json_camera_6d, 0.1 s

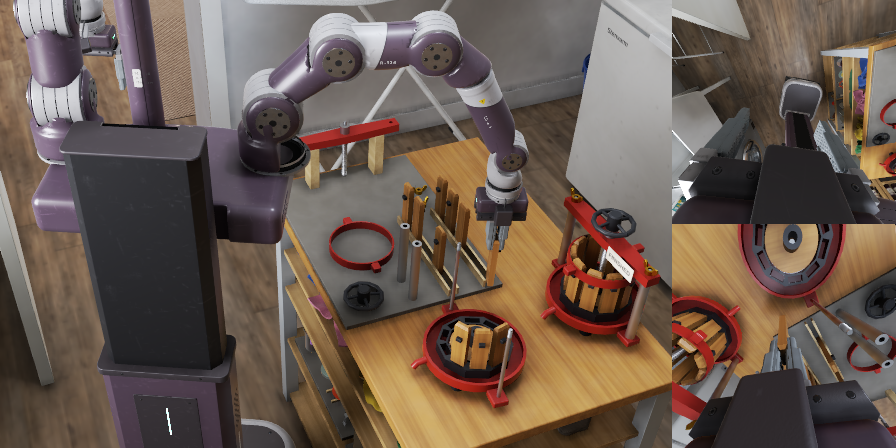R 319 35 1845, 0 76 65, -100 0 0, 11. L -503 -303 1952, -1 77 64, 100 6 -6, 94. Base. Camera 1408, 1 -77 -64
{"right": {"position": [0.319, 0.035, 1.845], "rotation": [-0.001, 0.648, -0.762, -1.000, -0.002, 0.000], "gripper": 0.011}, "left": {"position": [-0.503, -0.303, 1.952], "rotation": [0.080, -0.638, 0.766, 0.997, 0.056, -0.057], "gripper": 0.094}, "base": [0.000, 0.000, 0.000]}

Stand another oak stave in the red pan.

{"right": {"position": [0.325, 0.077, 1.805], "rotation": [-0.163, 0.631, -0.758, -0.987, -0.104, 0.125], "gripper": 0.000}, "left": {"position": [-0.503, -0.303, 1.952], "rotation": [0.080, -0.638, 0.766, 0.997, 0.056, -0.057], "gripper": 0.094}, "base": [0.000, 0.000, 0.000]}
